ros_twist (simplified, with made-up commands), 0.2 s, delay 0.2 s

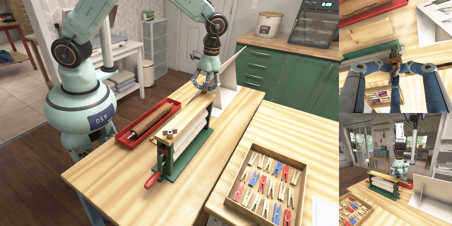R 481 250 212, -1 -3 -100, 71 71 -3, 13, tips 0 -17 133, 11 6 132, -13 7 132. Base. Camera 754 -429 598, -45 68 -58, 83 56 2

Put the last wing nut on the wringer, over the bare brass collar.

twist: {linear: {x: -0.001, y: 0.000, z: -0.010}, angular: {x: 0.00, y: 0.00, z: 0.00}}
gripper: {position: 0.000}
thumb: {thumb_x: 0.000, thumb_y: 0.000, thumb_z: 0.000}
index: {index_x: 0.005, index_y: 0.002, index_z: 0.002}
middle: {middle_x: 0.000, middle_y: 0.000, middle_z: 0.000}
cmd_vel: {linear: {x: 0.000, y: 0.000}, angular: {z: 0.00}}
